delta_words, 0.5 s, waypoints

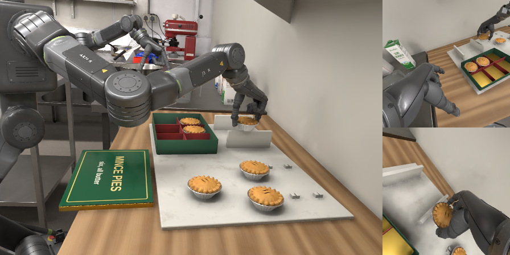R 188 265 862, 0 100 0, 89 0 46, 46, tips 14 5 124, 15 87 125, 6 44 68, -10 41 61, -21 40 55. L -137 175 1208, 3 91 -42, -100 -1 -8, 72, tips 16 12 123, 16 -106 124, 6 -44 75, -10 -40 66, -22 -39 60. Base. Camera 375, 2 33 95, 100 -7 0

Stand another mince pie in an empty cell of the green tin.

R left 162 up 2 away 101 ccw 19 close 15t500504500i500496500m500500501r500499500l500500500 L right 0 tipaway 0 close 1t500500500i500500500m500500500r500500500l500500500 B500500500
